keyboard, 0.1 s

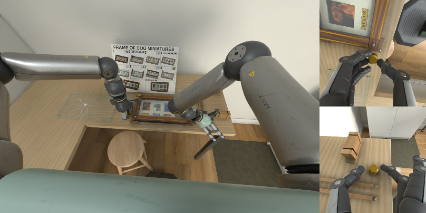R 309 626 324, 76 64 7, 10 -1 -99, 38, tips 0 -30 145, 23 93 136, 0 26 147, -23 95 135. L -182 580 359, 0 100 3, 4 3 -100, 18, tips 0 19 145, 23 -10 146, 0 -17 146, -23 -9 146. Base. Head 4 54. Camera 651, 0 82 58, 100 0 0

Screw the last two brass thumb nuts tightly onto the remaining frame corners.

R> r5 q1 j2 thumb 0 3 0 index 0 1 -1 L> x15
